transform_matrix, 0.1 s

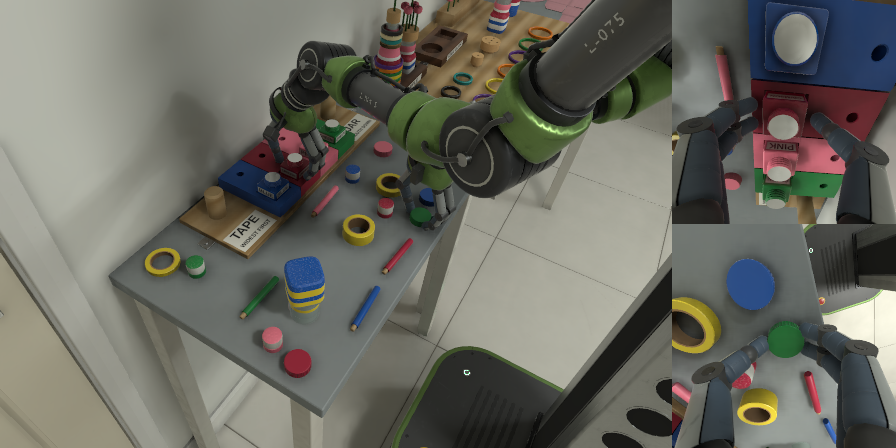R 341 -13 18, 0 0 -100, -97 25 0, 31, tips 0 -24 145, 12 24 146, -12 24 146. L 592 36 55, -2 1 -100, 100 1 -2, 57, tips 0 38 146, 12 -36 147, -12 -36 146. Base. Camera 135 650 689, 35 -59 -72, -84 -53 3
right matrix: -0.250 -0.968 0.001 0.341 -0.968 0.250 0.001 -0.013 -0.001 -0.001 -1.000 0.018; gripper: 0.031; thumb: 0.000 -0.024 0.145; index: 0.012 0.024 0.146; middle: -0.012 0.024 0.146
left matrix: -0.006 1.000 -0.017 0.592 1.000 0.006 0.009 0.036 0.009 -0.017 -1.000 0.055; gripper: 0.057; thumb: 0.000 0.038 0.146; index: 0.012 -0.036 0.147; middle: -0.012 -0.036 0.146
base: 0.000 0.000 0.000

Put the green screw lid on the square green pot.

right matrix: -0.250 -0.968 0.001 0.342 -0.968 0.250 0.001 -0.014 -0.001 0.000 -1.000 0.024; gripper: 0.015; thumb: 0.000 -0.005 0.138; index: 0.012 0.009 0.142; middle: -0.012 0.010 0.142
left matrix: -0.015 1.000 -0.018 0.592 1.000 0.015 0.009 0.038 0.009 -0.018 -1.000 0.061; gripper: 0.060; thumb: 0.000 0.041 0.146; index: 0.012 -0.037 0.147; middle: -0.012 -0.036 0.147
